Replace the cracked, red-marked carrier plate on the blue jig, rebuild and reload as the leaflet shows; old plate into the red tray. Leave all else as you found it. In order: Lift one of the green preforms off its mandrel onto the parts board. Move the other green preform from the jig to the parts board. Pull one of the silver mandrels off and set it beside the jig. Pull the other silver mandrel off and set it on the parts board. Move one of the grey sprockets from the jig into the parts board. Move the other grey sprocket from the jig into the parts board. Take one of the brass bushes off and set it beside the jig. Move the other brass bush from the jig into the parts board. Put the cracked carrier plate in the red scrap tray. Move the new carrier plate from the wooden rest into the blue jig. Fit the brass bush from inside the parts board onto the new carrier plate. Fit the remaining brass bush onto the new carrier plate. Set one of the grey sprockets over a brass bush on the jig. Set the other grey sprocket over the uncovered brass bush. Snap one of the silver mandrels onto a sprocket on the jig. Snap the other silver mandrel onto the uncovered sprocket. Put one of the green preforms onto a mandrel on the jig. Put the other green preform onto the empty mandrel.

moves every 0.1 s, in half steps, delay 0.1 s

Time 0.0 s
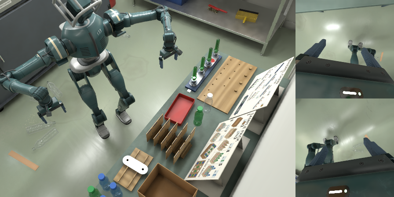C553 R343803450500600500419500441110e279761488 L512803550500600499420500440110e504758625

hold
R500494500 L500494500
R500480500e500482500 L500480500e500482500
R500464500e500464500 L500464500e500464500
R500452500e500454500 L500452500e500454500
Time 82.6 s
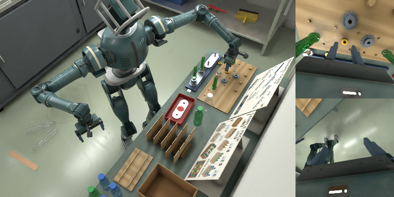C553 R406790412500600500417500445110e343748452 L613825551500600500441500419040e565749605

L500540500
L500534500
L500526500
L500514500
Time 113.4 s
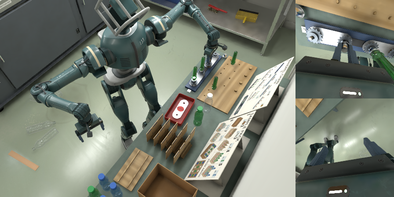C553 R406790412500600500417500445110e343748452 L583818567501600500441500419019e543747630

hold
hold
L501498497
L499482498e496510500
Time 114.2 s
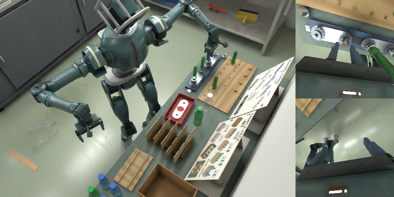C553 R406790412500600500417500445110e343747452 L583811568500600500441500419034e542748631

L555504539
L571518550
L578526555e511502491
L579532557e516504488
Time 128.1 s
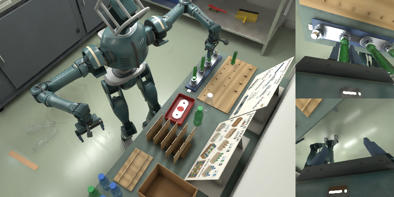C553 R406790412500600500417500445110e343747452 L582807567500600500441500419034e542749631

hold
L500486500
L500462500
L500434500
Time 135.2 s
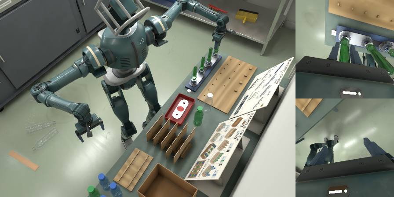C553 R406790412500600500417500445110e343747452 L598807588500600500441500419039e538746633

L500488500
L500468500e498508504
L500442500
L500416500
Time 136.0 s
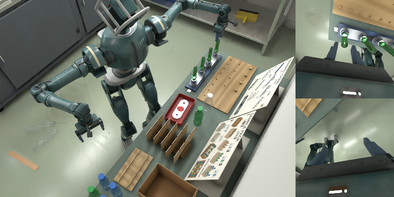C553 R406790412500600500417500445110e343748452 L597785588500600500441500419039e538744633

L443468542e434456531
L430482550e414458536
L432496549e416474531
L448500537e435492521
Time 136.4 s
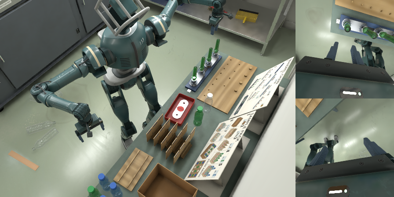C553 R406790412500600500417500445110e343747452 L585779597500600500441500419039e522737640

L469502522
L486500508
L497500502
hold
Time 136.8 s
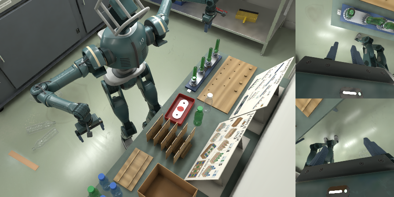C553 R406790412500600500417500445110e343747452 L579779601500600500441500419039e517737641

hold
hold
hold
hold
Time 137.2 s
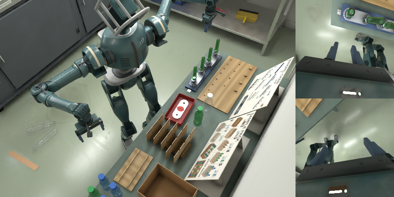C553 R406790412500600500417500445110e343747452 L579779601500600500441500419039e517737641

hold
hold
hold
hold
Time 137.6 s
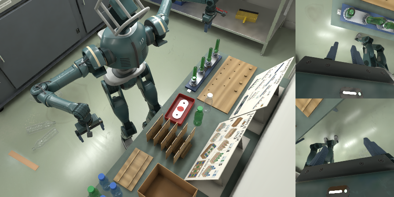C553 R406790412500600500417500445110e343747452 L579779601500600500441500419039e517737641

done
